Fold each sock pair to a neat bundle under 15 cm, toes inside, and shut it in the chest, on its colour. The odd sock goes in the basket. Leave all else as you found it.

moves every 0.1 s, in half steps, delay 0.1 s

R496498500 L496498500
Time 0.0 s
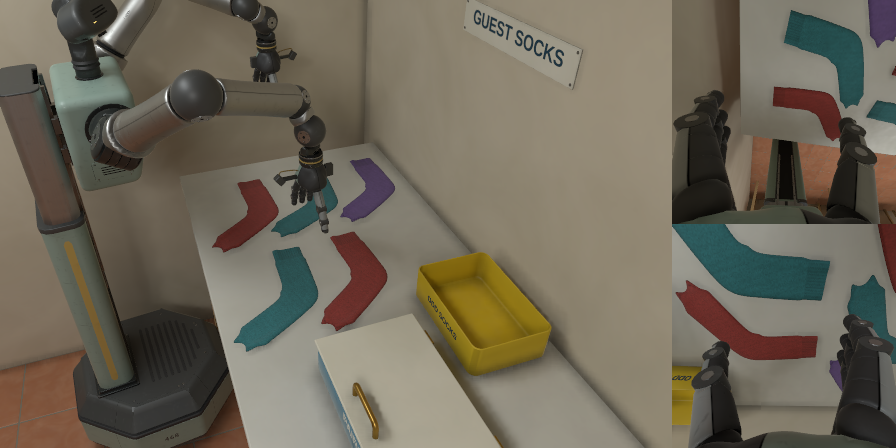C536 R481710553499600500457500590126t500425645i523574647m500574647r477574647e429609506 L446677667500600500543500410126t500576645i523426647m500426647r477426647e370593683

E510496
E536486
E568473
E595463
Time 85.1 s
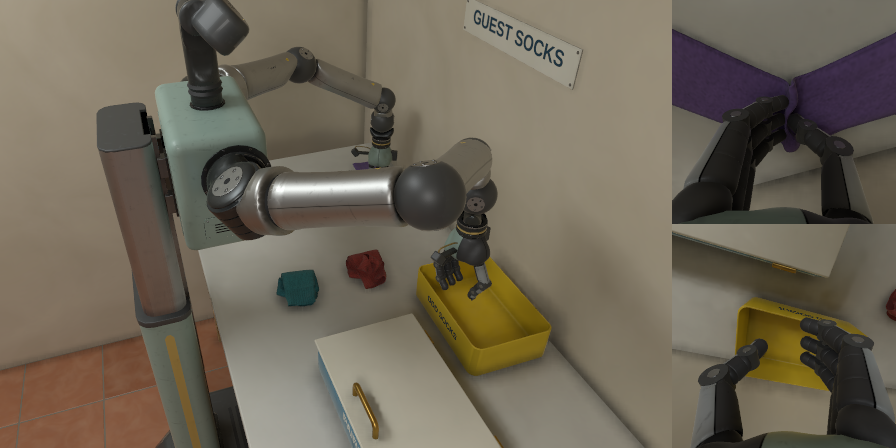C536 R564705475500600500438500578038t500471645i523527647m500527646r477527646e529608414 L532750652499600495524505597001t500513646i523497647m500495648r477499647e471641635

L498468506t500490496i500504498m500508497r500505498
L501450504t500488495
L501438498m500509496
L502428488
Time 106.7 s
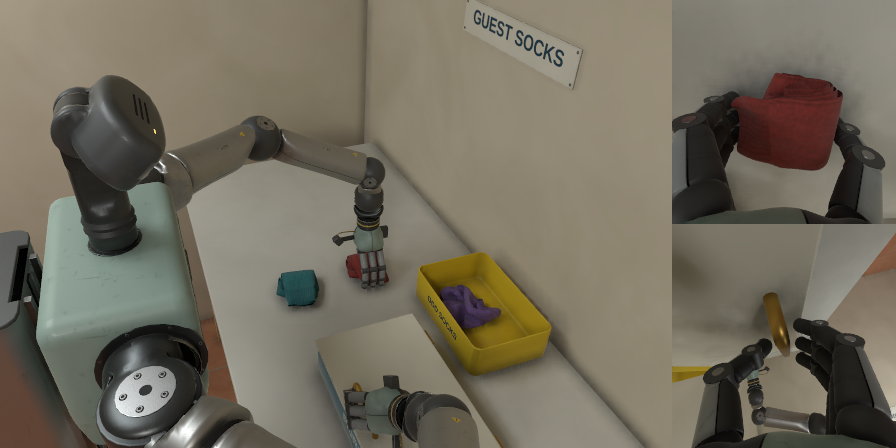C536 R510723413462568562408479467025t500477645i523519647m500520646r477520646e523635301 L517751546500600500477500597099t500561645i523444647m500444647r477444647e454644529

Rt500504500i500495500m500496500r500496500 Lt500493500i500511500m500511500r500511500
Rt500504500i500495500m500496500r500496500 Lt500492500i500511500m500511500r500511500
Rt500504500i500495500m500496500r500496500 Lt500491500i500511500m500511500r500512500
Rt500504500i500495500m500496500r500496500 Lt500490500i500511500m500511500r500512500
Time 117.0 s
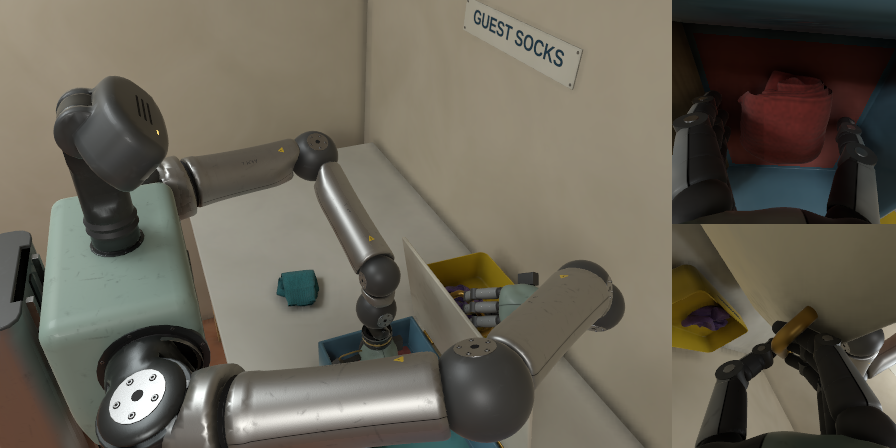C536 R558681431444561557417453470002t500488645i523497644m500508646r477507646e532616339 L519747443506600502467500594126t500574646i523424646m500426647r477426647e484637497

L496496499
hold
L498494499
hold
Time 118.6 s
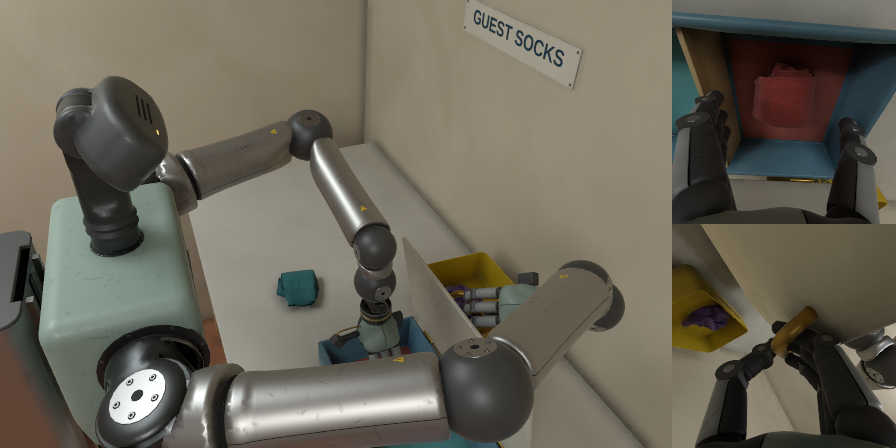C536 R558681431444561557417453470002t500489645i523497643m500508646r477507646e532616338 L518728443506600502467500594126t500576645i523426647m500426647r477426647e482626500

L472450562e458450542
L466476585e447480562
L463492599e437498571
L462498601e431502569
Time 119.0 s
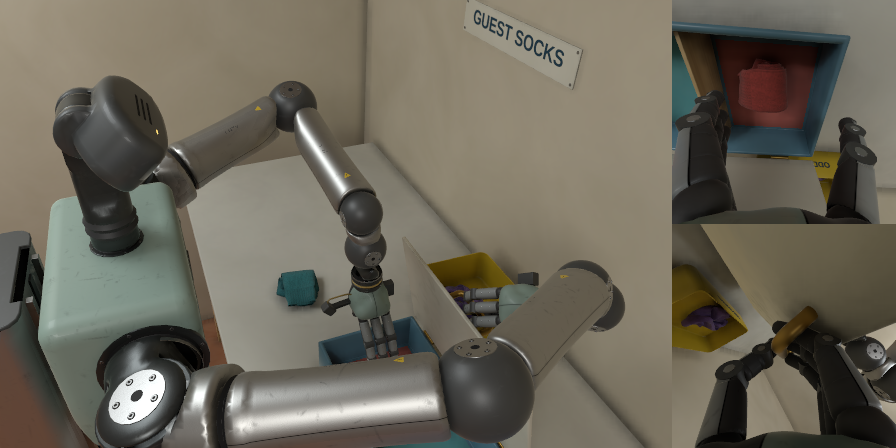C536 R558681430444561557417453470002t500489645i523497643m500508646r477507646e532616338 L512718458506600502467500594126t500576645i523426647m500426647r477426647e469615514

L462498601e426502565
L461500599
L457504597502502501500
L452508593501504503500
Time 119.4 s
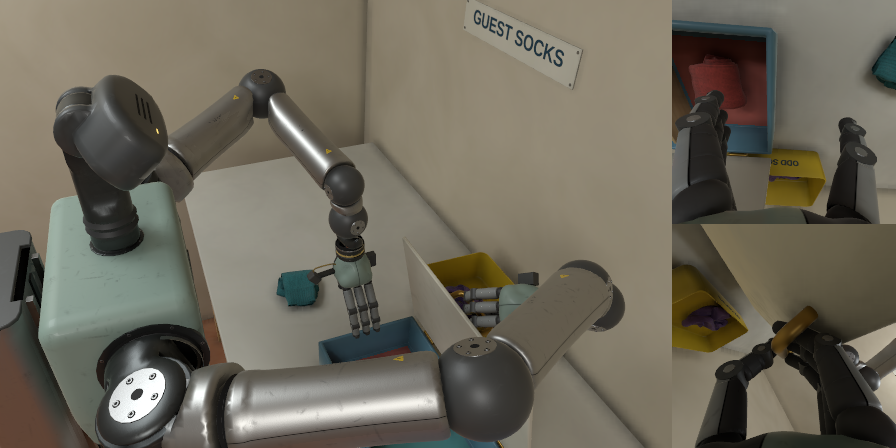C536 R559681430445561557417453470002t500489645i523497643m500508646r477507646e532616338 L504718480506600501467501594126t500576645i523426647m500426647r477426647e451616528

L449514586499508502500
L446520581499510502500
L443524578501510503500
L442526575501512503500
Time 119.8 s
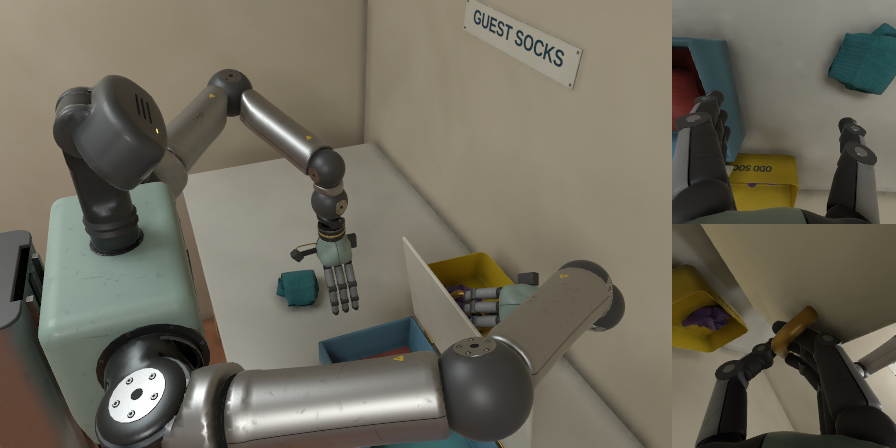C536 R559681431445561557417453470002t500489645i523497643m500508646r477507646e532616338 L495721496505600501472501596126t500576645i523426647m500426647r477426647e437620535

L443526573501512504500
L443526573501512504500
L443526571501512503500
L447524566499512502500
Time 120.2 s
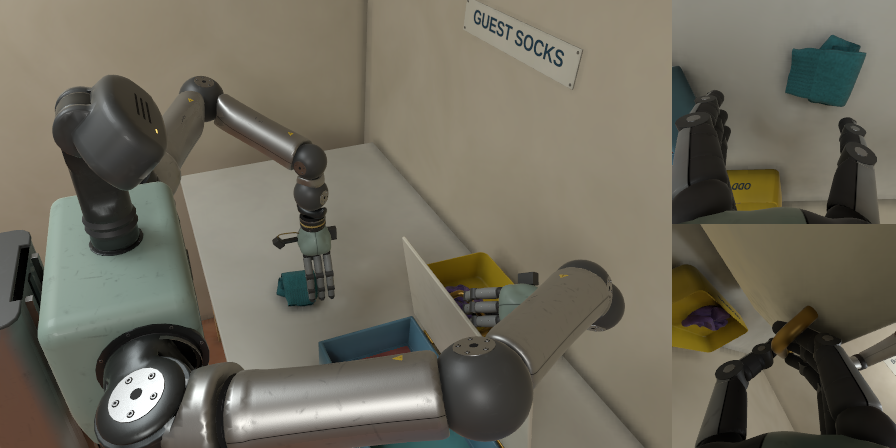C536 R558681431445561557417453470002t500489645i523497643m500508646r477507646e532616338 L483727513502600500480500598126t500576645i523426647m500426647r477426647e420626540

L453520556499510502500
L465514541501508503500
L479506522
L492502510
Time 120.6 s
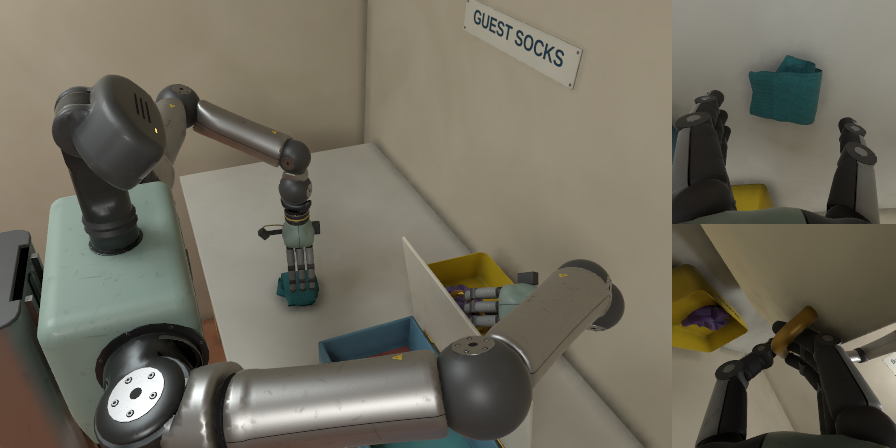C536 R558681431445561557417453470002t500489645i523497643m500508646r477507646e532616339 L473732525500600500488500599126t500576645i523426647m500426647r477426647e408631542

hold
hold
L497496497
L498502495
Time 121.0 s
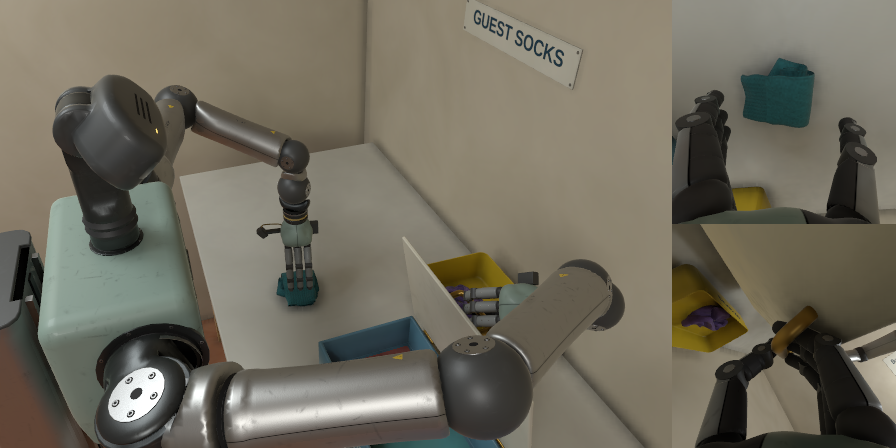C536 R559681431444561556417453470002t500489645i523497643m500508646r477507646e532616339 L472733527500600500488500599126t500576645i523426647m500426647r477426647e407631542

L501518490
L505534487
L507548487e529520502
Re499498508 L506554489e525530500
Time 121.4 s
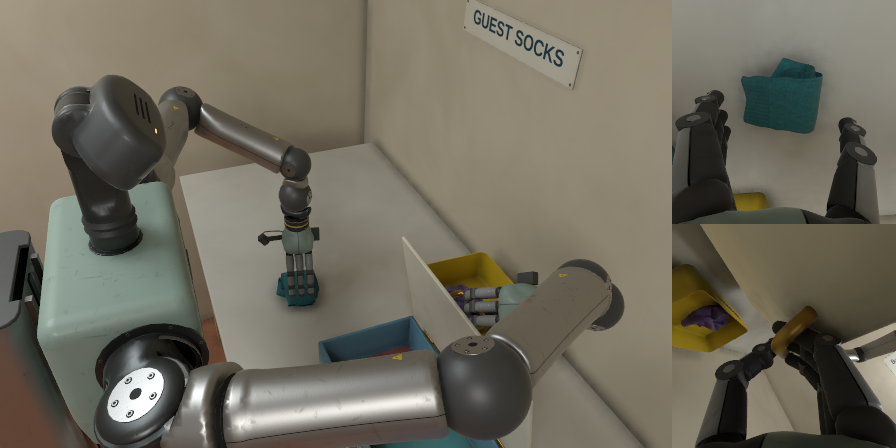C536 R558681431444561557417453470002t500489645i523497643m500508646r477507646e532616339 L473738525500600500488500599126t500576645i523426647m500426647r477426647e410632542

L501554492e523528500
L499542496
L497530497
L496518499
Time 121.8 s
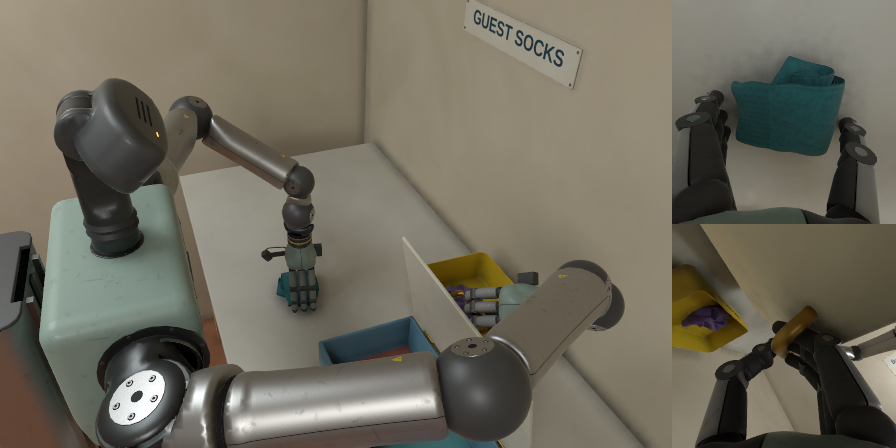C536 R558681431444561556417453470002t500489645i523497643m500508646r477507646e532616339 L474749524499600500488500599126t500576645i523426647m500426647r477426647e414637542

L498508499
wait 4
L497496497
L498496495
hold
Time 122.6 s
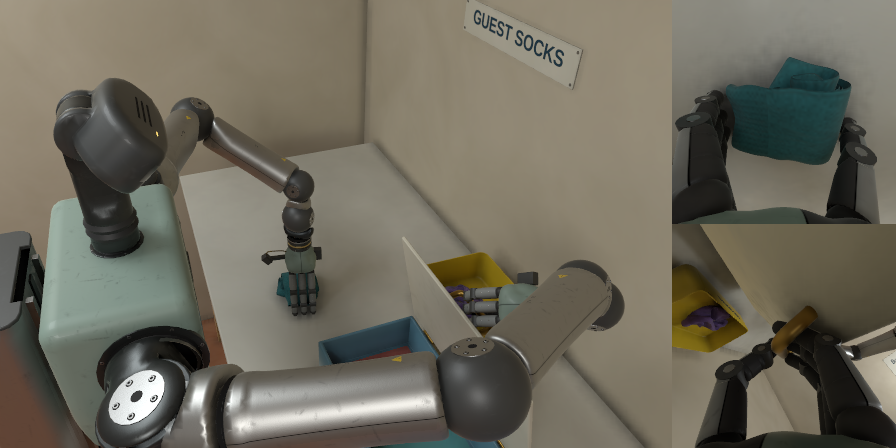C536 R558681431444561557417453470002t500489645i523497643m500508646r477507646e532616339 L474751524500600500488500599126t500576645i523426647m500426647r477426647e415638542

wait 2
Lt500497500i500503500m500503500r500503500
Lt500493500i500507500m500506500r500506500
Lt500491500i500509500m500509500r500509500
Lt500490500i500510500m500510500r500510500
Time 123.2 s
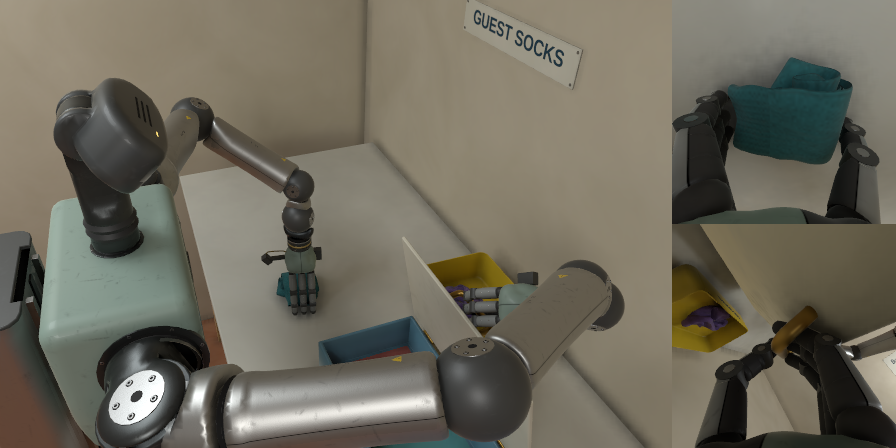C536 R558681431444561556417453470002t500489645i523497643m500508646r477507646e532616339 L474751524500600500488500599122t500571645i523431647m500431647r477431647e415638542

Lt500490500i500510500m500510500r500510500
Lt500492500i500510500m500511500r500510500
Lt500494499i500510499m500511499r500510499
Lt500494500i500510500m500511500r500511500
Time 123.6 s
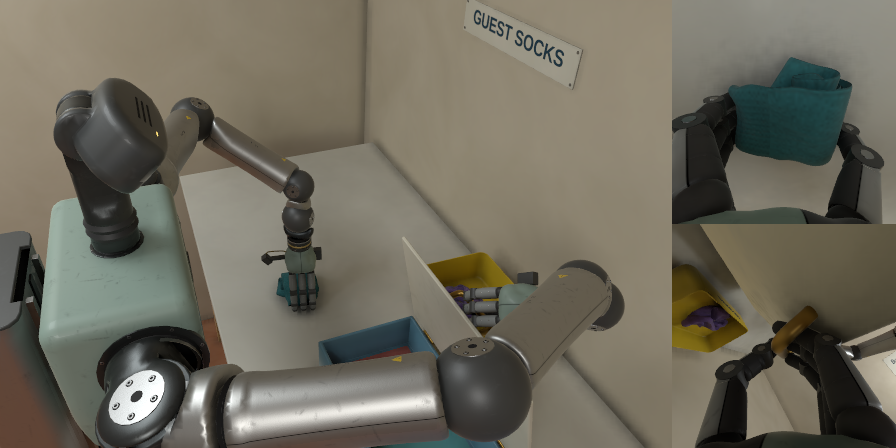C536 R558681431444561556417453470002t500489645i523497643m500508646r477507646e532616339 L474751524500600500488500599096t500560645i523445647m500446647r477445647e415638542

Lt500493500i500511500m500511500r500511500
Lt500492500i500511500m500511500r500511500
Lt500491500i500511500m500511500r500511500
Lt500491500i500511500m500511500r500511500
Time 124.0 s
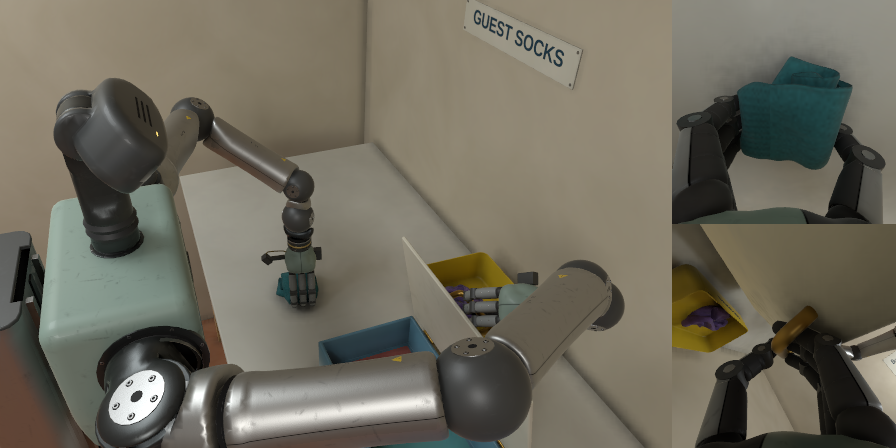C536 R558681431444561557417453470002t500489645i523497643m500508646r477507646e532616339 L474751524500600500488500599076t500553645i523458647m500459647r477458647e415638542

Lt500490500i500512500m500512500r500512500
Lt500490500i500512500m500512500r500512500
Lt500490500i500512500m500512500r500512500
Lt500490500i500505500m500505500r500505500
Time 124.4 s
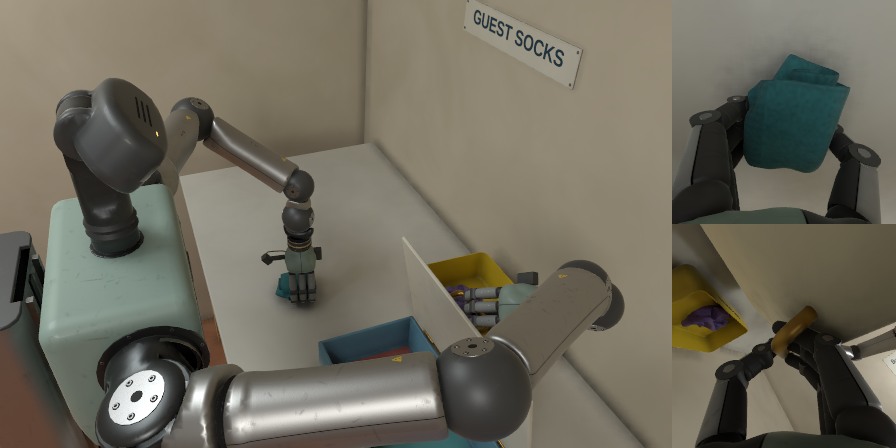C536 R558681431444561557417453470002t500489645i523497643m500508646r477507646e532616339 L474751524500600500488500599053t500543645i523472647m500472647r477471647e415638542

Lt500489500i500505500m500505500r500506500
Lt500488500
Lt500488500
Lt500496498i500504499m500504499r500503499
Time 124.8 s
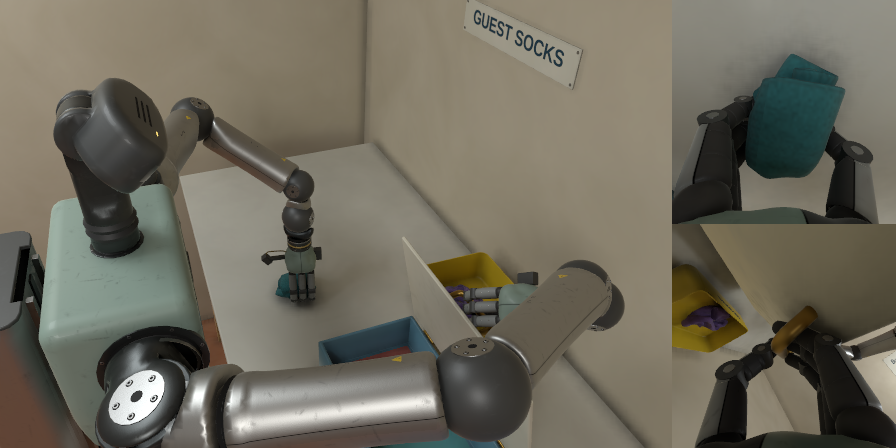C536 R558681431444561557417453470002t500489645i523497643m500508646r477507646e532616339 L474751524500600500488500599038t500532646i523476647m500476647r477477647e415638542

Lt500491497i500508498m500508498r500507498
Lt500487496i500511498m500511498r500510498
Lt500487496i500509498
Lt500490498i500507499m500507499r500506499
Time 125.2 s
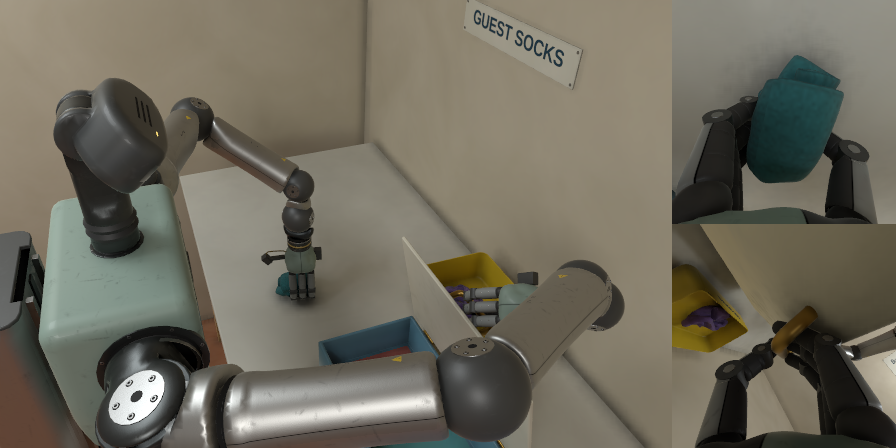C536 R558681431444561557417453470002t500489645i523497643m500508646r477507646e532616339 L474751524500600500488500599023t500524643i523483645m500483645r477484645e415638542

Lt500495500
Lt500499501i500502501m500503500r500502501
Lt500500501m500502500r500501501
Lt500501500m500502500
hold
Lt500501500m500502500
Li500501500
Lt500500501r500500501
hold
Lm500501500
hold
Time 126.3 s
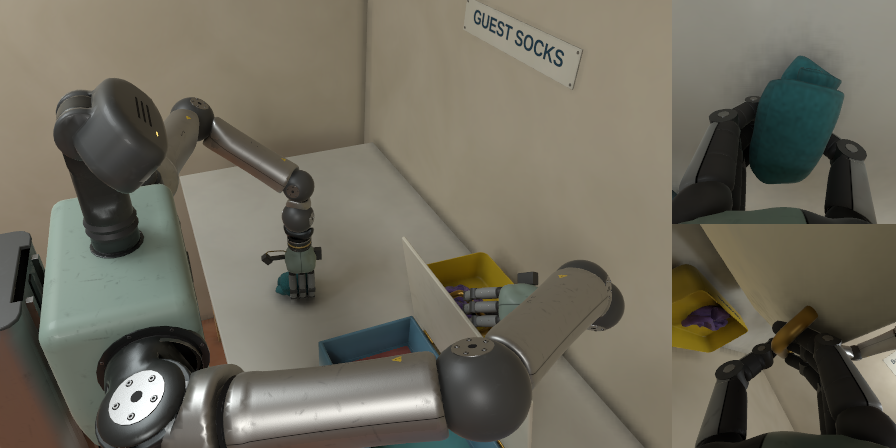C536 R558681431444561557417453470002t500489645i523497643m500508646r477507646e532616339 L474751524500600500488500599022t500525645i523486647m500485647r477487647e415638542

Lt500499500
L499492497m500502500
L496476499
L496458499
L499442496
L506434489
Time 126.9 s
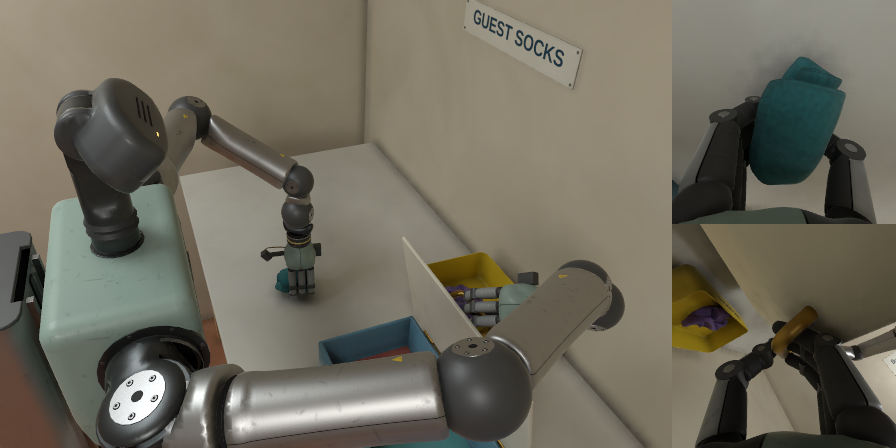C536 R558681431444561556417453470002t500489645i523497643m500508646r477507646e532616338 L474747524500600500488500599022t500525645i523486647m500486647r477487647e413637542

L514436477501496498500
L527442465501492498500
L541452449501488498500
L552460438501486498500
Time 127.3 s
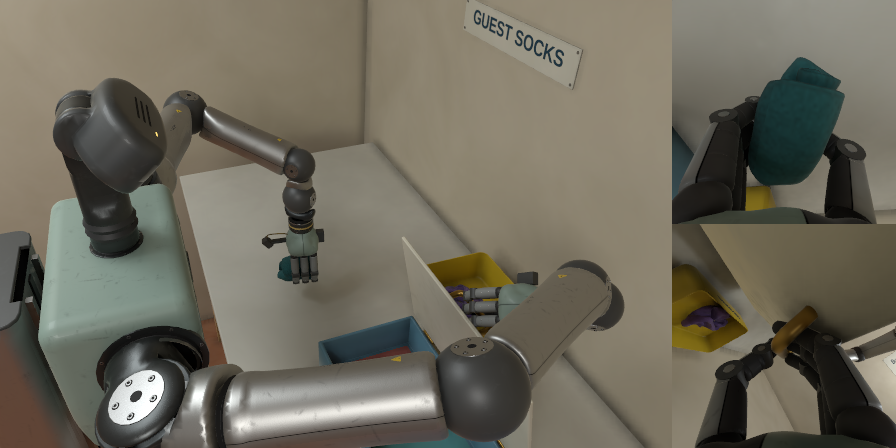C536 R558681431445561557417453470002t500489645i523497643m500508646r477507646e532616339 L477734520501600500485500599022t500525645i523486647m500486647r477487647e413634542

L553464434501486496500
L551466433499486496500e576476482
L552464431499486496500
L550466437501486496500
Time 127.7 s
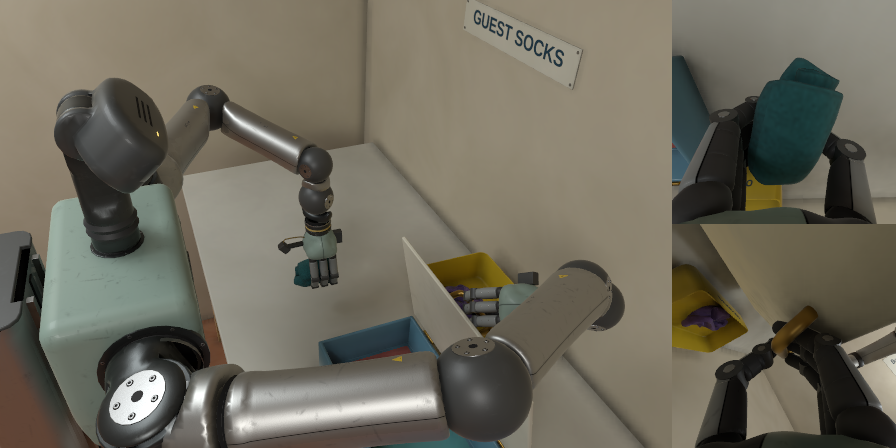C536 R558681431444561556417453470002t500489645i523497643m500508646r477507646e532616339 L489726506503600501475500597022t500525645i523486647m500486647r477487647e427629539

L543472445501488498500e569466473
L529478459499492497500e551470476
L514486479e526486486
R497492497
